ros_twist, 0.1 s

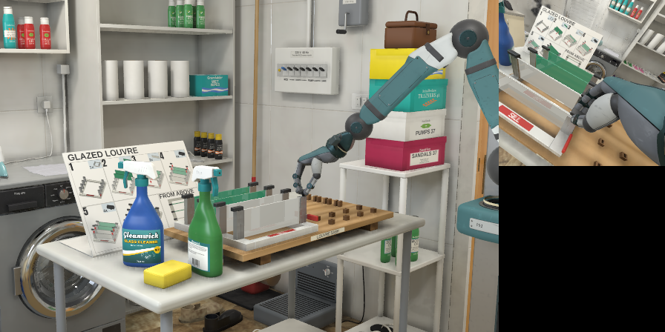R 321 -470 160, 34 -3 -94, 5 -100 5, 8, tips 16 35 124, 21 59 125, 4 58 125. Base. Camera 1628 661 520, -69 -71 -17, -72 69 1

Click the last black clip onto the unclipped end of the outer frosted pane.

twist: {linear: {x: 0.000, y: 0.000, z: 0.012}, angular: {x: 0.00, y: 0.00, z: 0.00}}
gripper: {position: 0.000}
thumb: {thumb_x: 0.000, thumb_y: 0.000, thumb_z: 0.000}
index: {index_x: 0.000, index_y: 0.000, index_z: 0.000}
middle: {middle_x: 0.000, middle_y: 0.000, middle_z: 0.000}
cmd_vel: {linear: {x: 0.000, y: 0.000}, angular: {z: 0.00}}
